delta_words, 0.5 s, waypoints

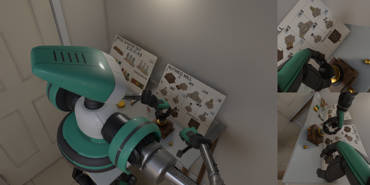R 244 1016 679, 23 95 20, -45 -8 89, 33, tips 15 23 124, 24 70 125, 6 71 125, -10 40 66, -22 39 59. L 133 1050 884, -1 100 2, -90 0 -44, 43, tips 14 -16 124, 23 -74 125, 6 -74 125, -9 -40 58, -21 -40 53. Base. Camera 2051, 0 70 72, 100 1 0

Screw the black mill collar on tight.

R right 1 tipleft 1 close 1t500500500i500500500m500500499r500500500l501501499 L down 2 near 1 cw 60 tipleft 1 close 14t502476495i499510498m500510497r500499499l500499498 B500500500
